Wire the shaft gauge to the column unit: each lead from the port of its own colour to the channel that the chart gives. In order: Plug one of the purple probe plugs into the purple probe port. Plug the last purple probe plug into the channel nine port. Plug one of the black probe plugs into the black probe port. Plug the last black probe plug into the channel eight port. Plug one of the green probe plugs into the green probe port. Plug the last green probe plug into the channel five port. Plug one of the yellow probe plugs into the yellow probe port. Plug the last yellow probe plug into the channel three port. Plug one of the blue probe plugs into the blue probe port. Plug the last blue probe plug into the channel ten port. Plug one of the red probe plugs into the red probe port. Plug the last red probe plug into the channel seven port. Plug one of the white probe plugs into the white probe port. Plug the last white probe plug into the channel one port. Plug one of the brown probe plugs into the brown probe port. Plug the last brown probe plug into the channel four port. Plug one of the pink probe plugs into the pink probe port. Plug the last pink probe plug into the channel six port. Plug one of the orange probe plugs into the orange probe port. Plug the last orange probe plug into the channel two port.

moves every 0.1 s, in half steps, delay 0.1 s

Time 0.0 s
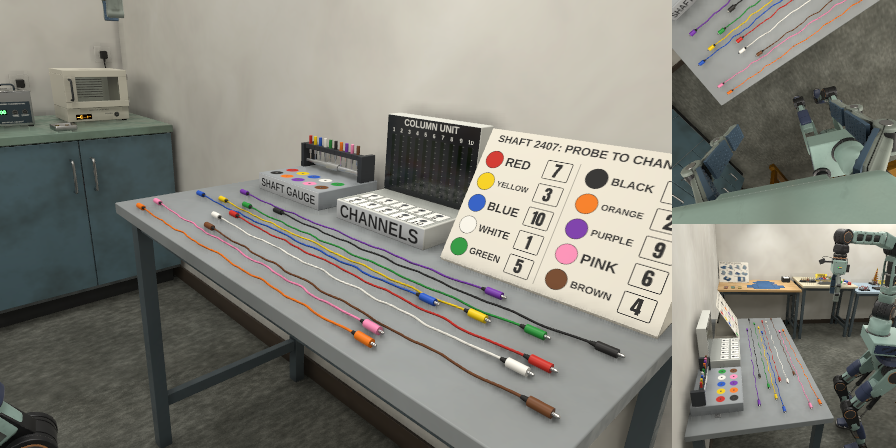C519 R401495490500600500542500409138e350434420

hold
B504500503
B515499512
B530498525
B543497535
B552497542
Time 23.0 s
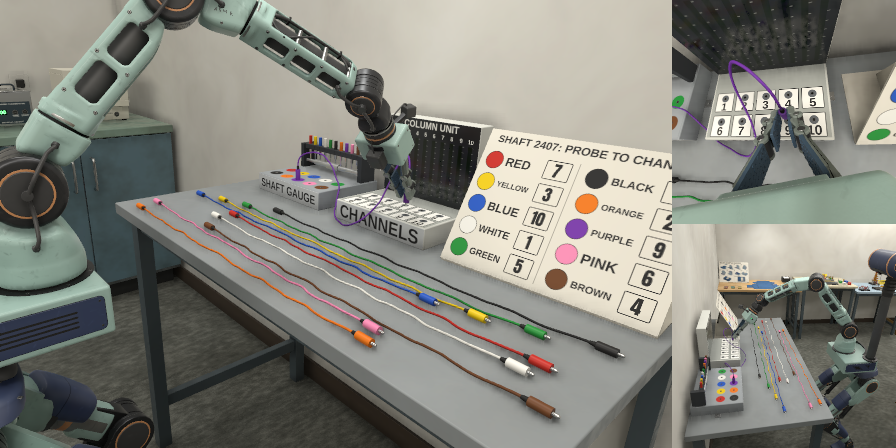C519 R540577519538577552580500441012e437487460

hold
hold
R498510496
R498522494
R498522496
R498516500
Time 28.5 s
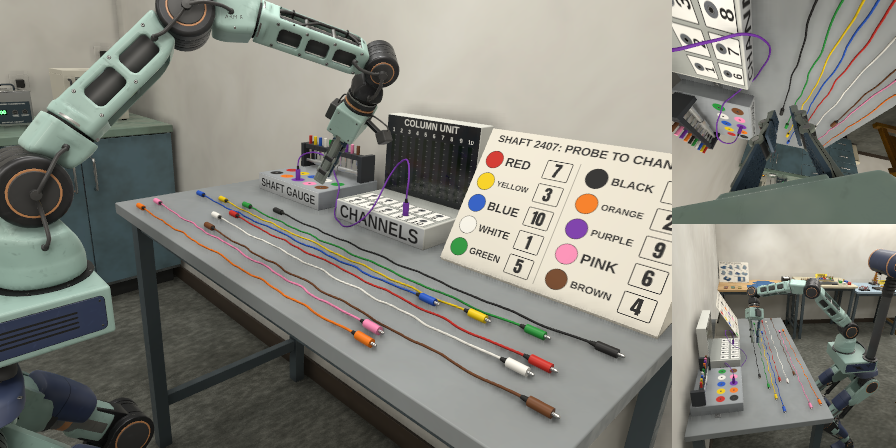C519 R496570526463582544456526414024e438494472

R465532537499534542500
R462542543499532542500
R456552547499530538500
R456560547500520524500
R460558543501510510500e494514528
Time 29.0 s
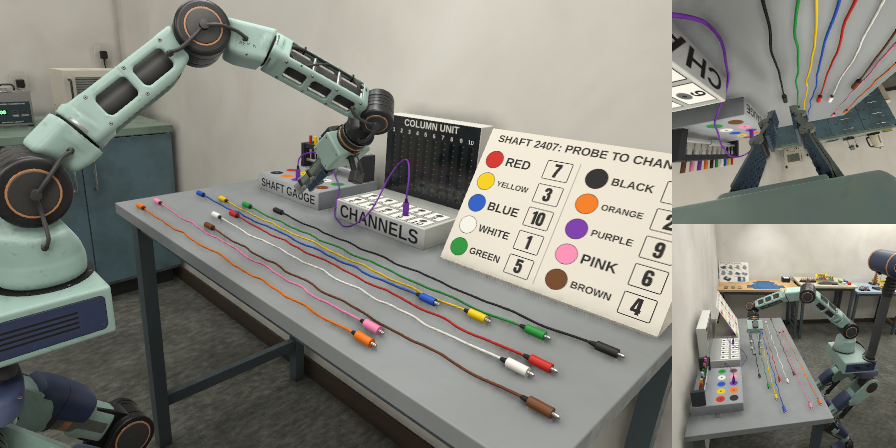C519 R485581538449566556427502431024e443501475

R474546530500504504500
R487526515
R496510504
R498502502
hold
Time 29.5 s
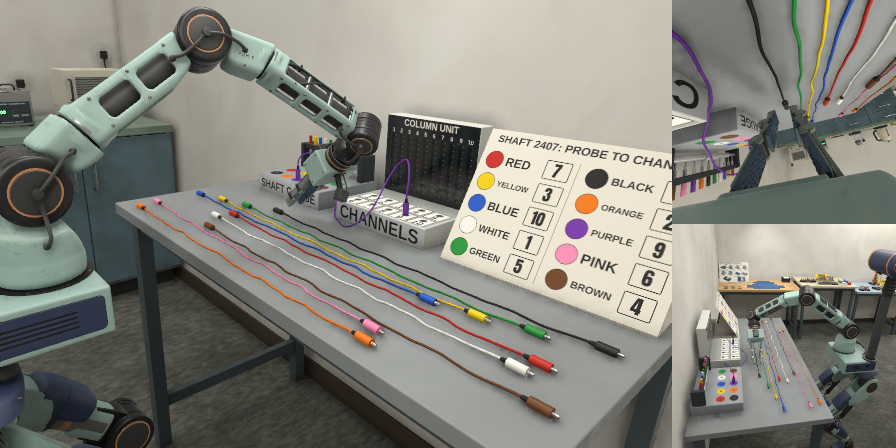C519 R480590543449564557425500433024e442503480

hold
hold
R494504506
R485510515
R472516530
R463522537500502500500
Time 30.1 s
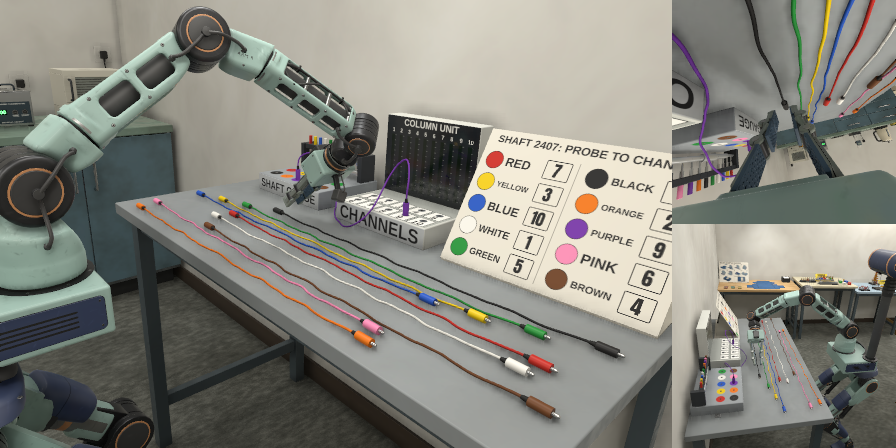C519 R478591545449564557425500433024e441503480

R465530535
R474534530
R482530519
R491518507
R498508502
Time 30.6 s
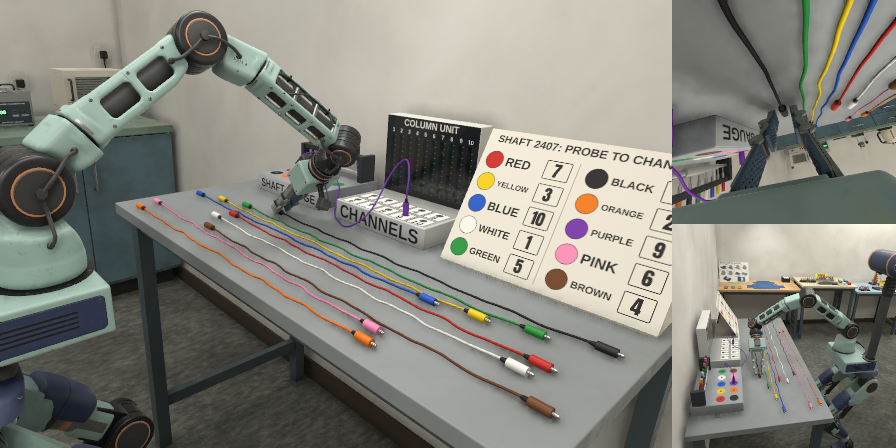C519 R470598553449564557425500434024e438505485

hold
hold
R502502500500500500477
hold
hold
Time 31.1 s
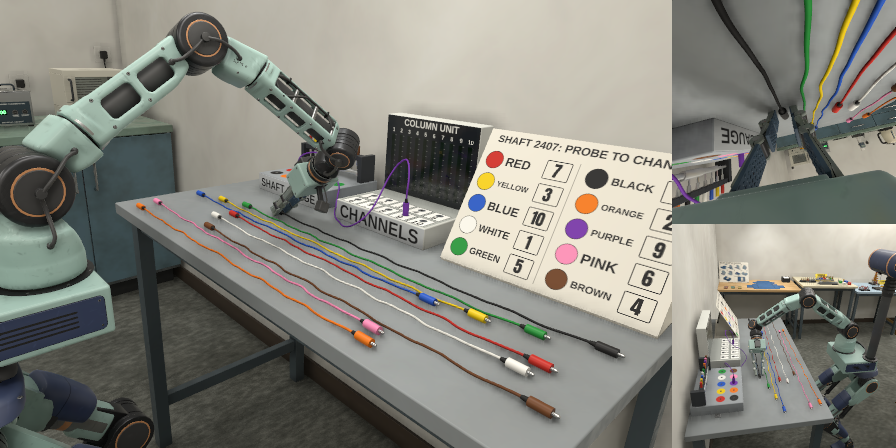C519 R470599553449564558425500434020e438505485

hold
hold
hold
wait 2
R496478504
R491452509500500498500
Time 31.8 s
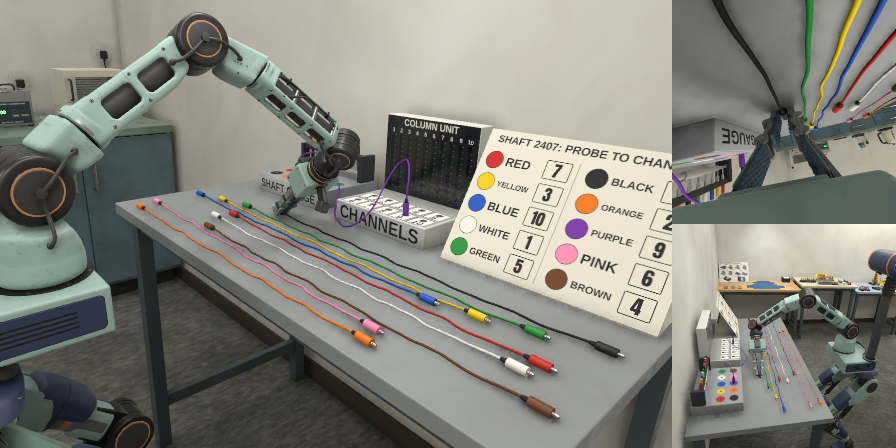C519 R470599553449564558425500434012e439505485

R482416519499494490500
R478396526497488482500e442448495
R476398528494480471500
R474416530493472461500
R471430532494468455500
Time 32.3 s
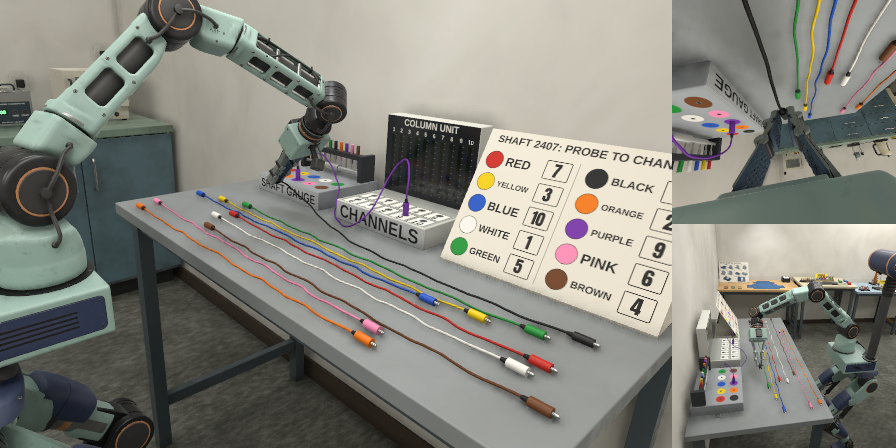C519 R465578558454572552432508428012e427494483

R469440534494468453500
R463450539494470453500
R460460545494470453500
R454474549494470453500
R454486552494470455500
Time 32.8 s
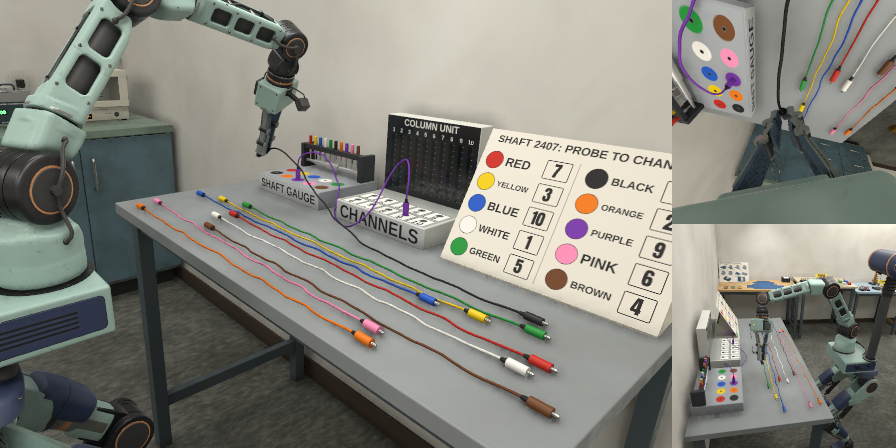C519 R456562568477590536464527411012e409486483

R457496559494470455500
R465500563494468453500
R477502566494468453500
R489500567496470454500
R501502566496470454500
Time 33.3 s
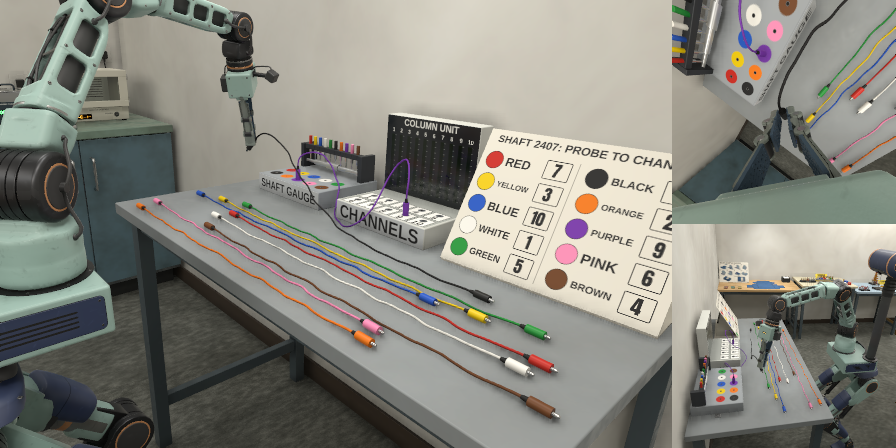C519 R446560584509595528505528404012e394487490

R511500565494470453500
R523502564494470453500
R527508564494468453500
R535526569496470456500
R536548571495472459500
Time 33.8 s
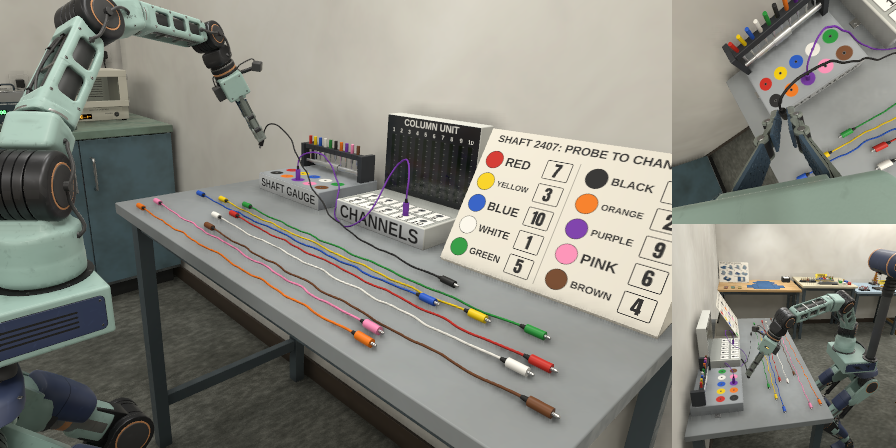C519 R450562604544584531545509411012e385501503

R530572553498482474500
R516580527501492488500
R507564509
R502538500
R500516496
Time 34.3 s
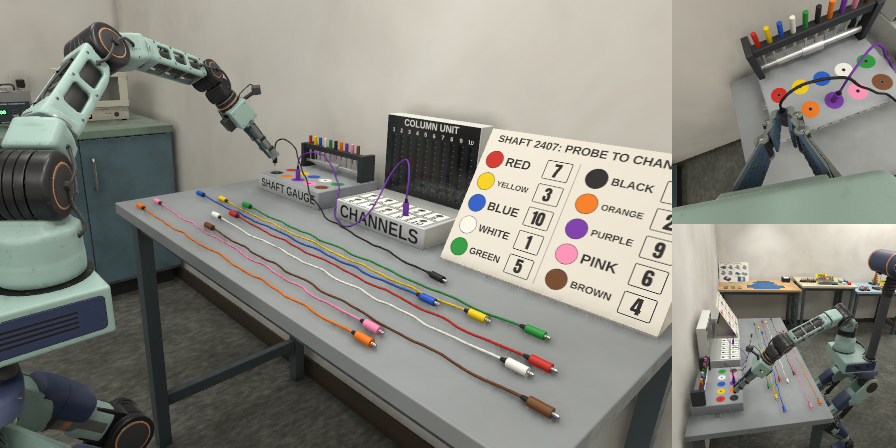C519 R455579614554576535555500417012e383511510

hold
hold
hold
hold
R504502502
R506504504
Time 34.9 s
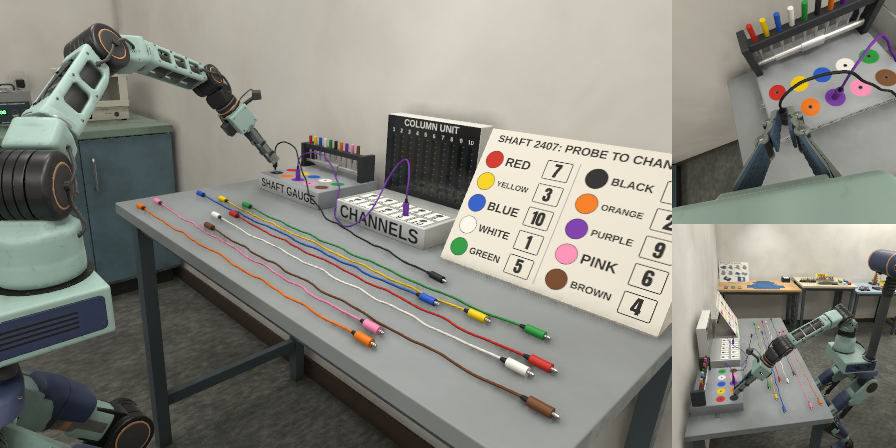C519 R455580614554577535555500416012e383511510

R506508502
R502510502
R500514500
R500518500
R498524500
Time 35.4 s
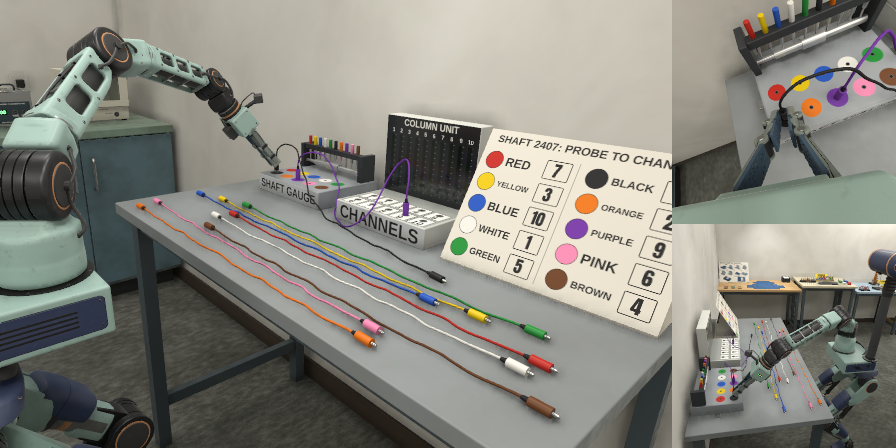C519 R456582614554576535555500416012e384512511

R498532498498500502500
R496538498496500504500
R496542498
R496534498496502506500
R496534496
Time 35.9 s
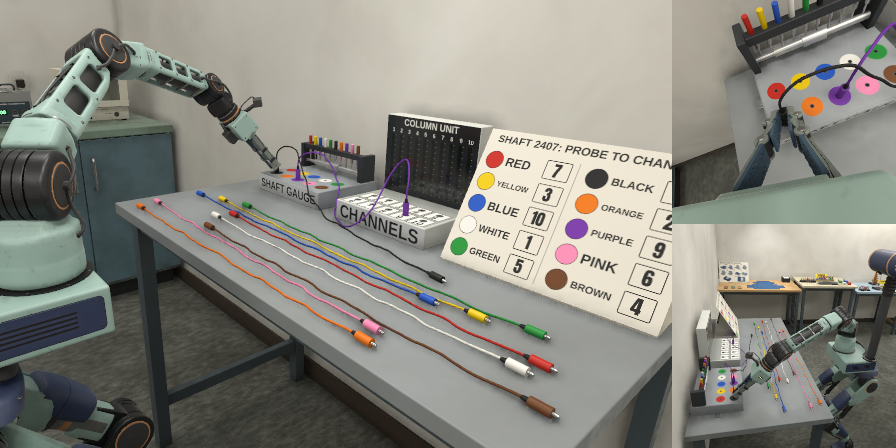C519 R456585615555575537555501417012e383513511

hold
hold
R498522498494500504500e500510504
R498510498
R498502498496500502500
R498498498
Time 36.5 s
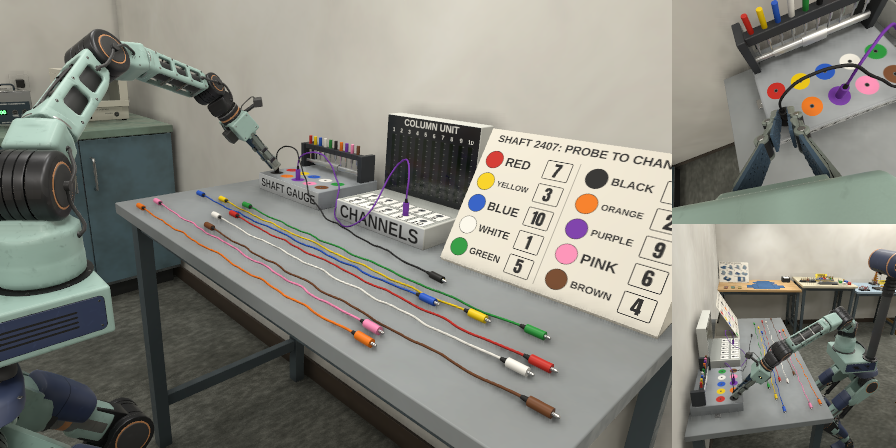C519 R456584615554576536555500417012e383514511

hold
R498496498500502502511
hold
R500498500500500500500
hold
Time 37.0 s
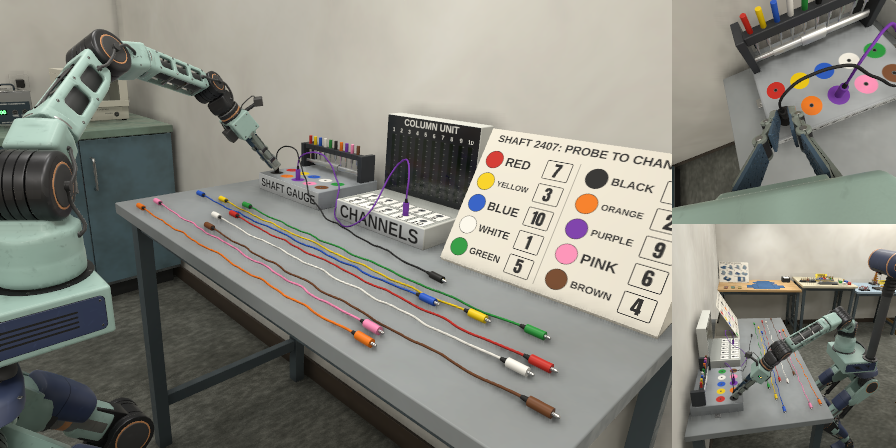C519 R456584614554577535554500416022e383513511

R500498498
R491480493
R481460484
R475436466498500500500
R474418444496498500500
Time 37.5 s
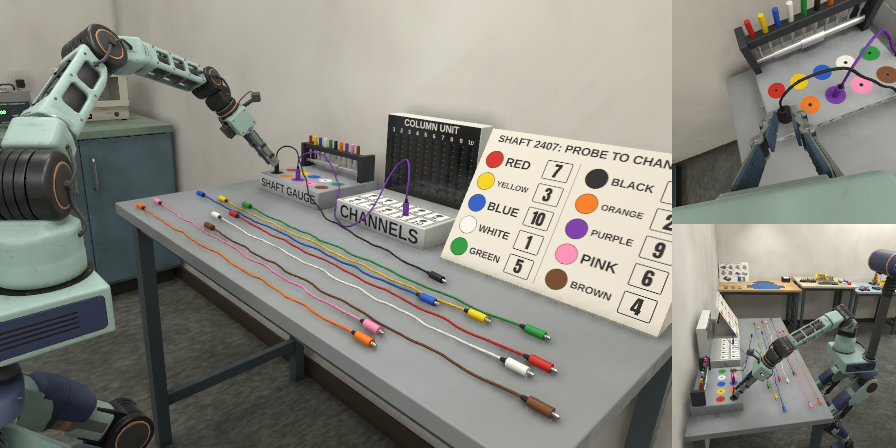C519 R454580613554577535555500416024e382510509

R491422417490494503500
R510438396482490505500
R529456386471482506500
R539472385463476509500
R549482390459472511500
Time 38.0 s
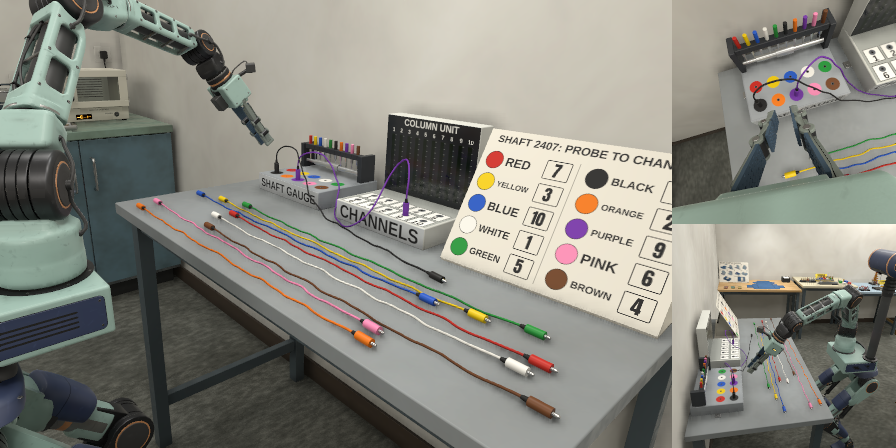C519 R454562590549582530563491423024e381488491

R553488394455470510500
R556494396455470510500
R562498401455470510500
R570500401455470510500e545512510
R570506407455470510500
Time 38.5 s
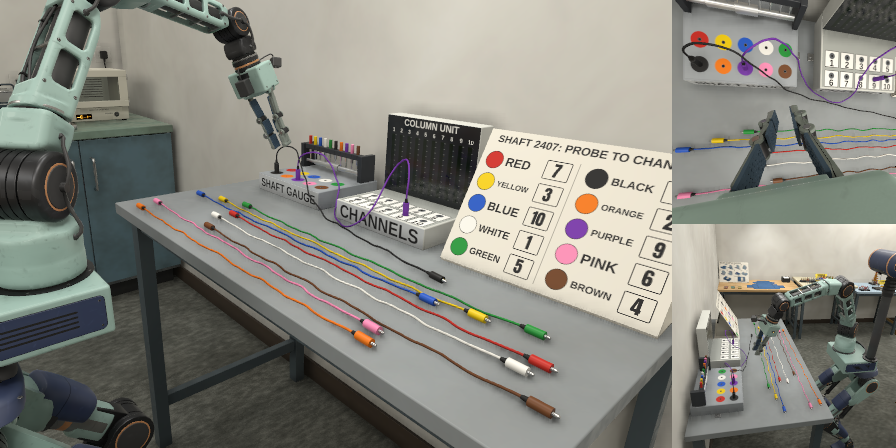C519 R468558560536593507583472451024e395482483

R573510410455470510500
R579512410455470508500
R579514414455470508500
R577514416455470508500
R579516414457470509500
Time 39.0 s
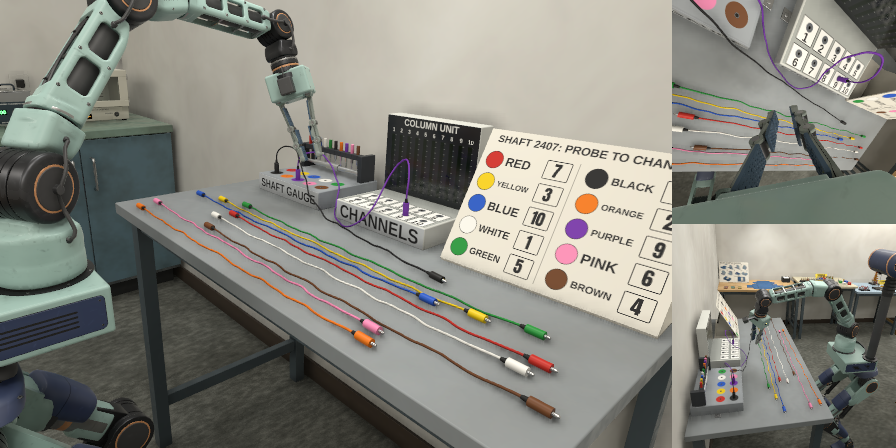C519 R489561536530593477594468491024e409489488

R577514414457470509500
R577514414457468509500
R577516414455468508500
R577516414457470509500
R577520412457470509500e527528510
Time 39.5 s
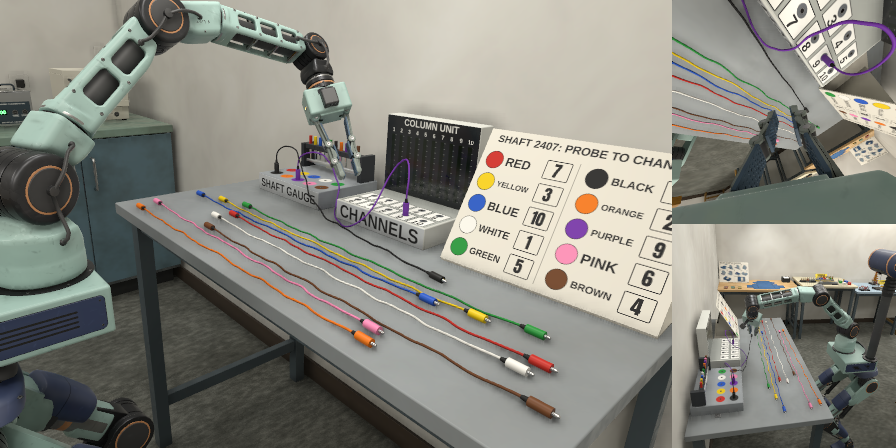C519 R511565512533581451593480530024e421497491

R577528410463474507500e524524506
R575540412472480504500
R571558415482486503500
R562572423490492501500
R545576439496496500500
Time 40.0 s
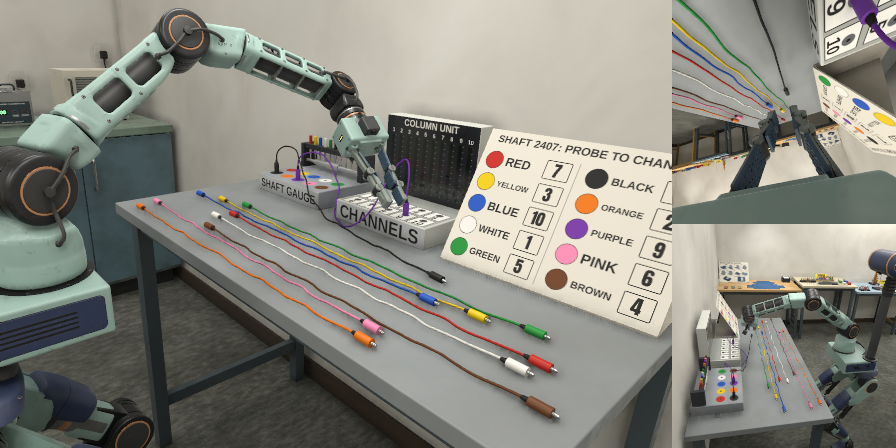C519 R531575488540566436585499552024e430505492

R529572458
R516552477
R509530489
R502510496
R500504498
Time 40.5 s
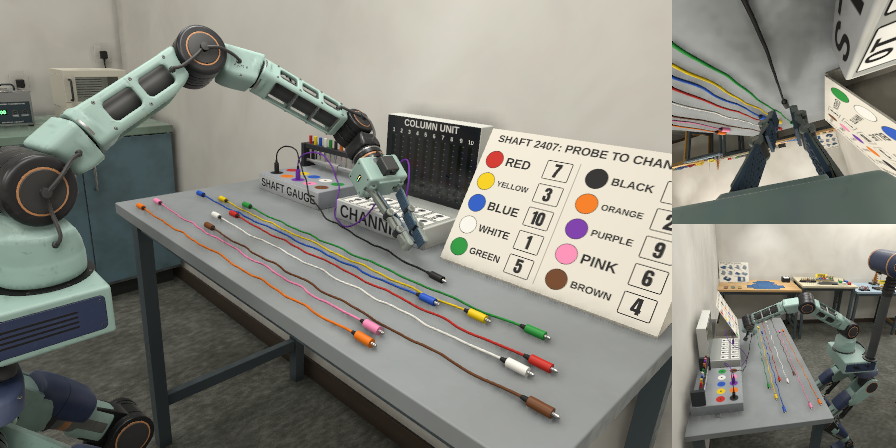C519 R539591477541564435584500554024e436511492

hold
hold
hold
R505504492500498500500
R511510483
R523518468500496500500
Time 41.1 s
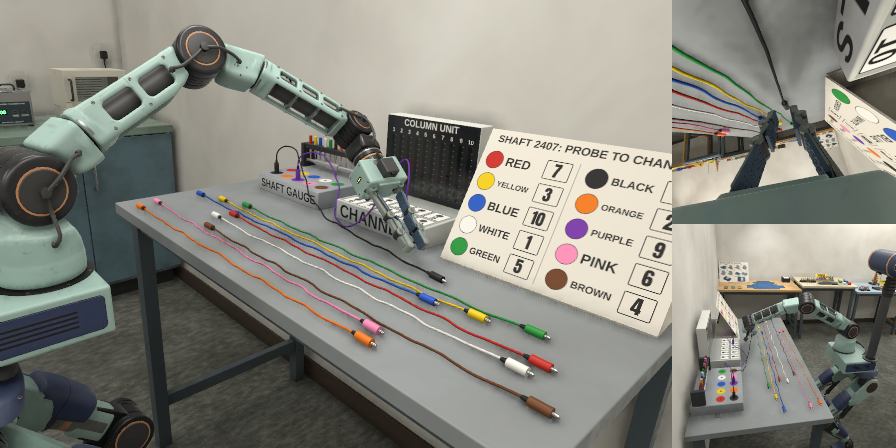C519 R540591477542564436584500554024e436511491

R529526458500494500500
R527532458
R523534468
R516528481
R507520491
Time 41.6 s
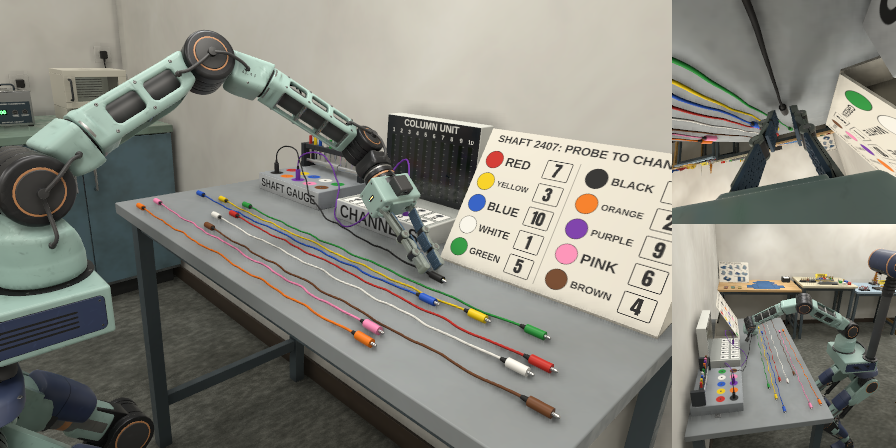C519 R546599467543564437582500557024e441513489

hold
R500508498
R500508498500500502490
R500508498500500500490
R500508498500500500490
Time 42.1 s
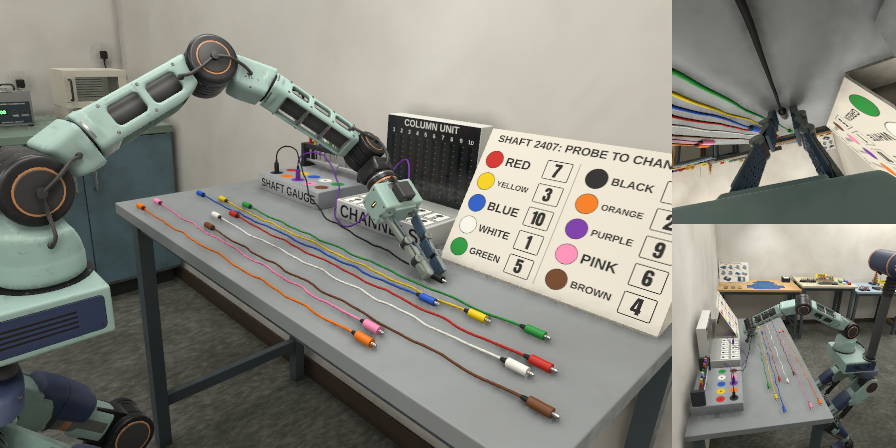C519 R547600466544564437582500557023e442514489

R502508500500500502484
hold
hold
hold
hold
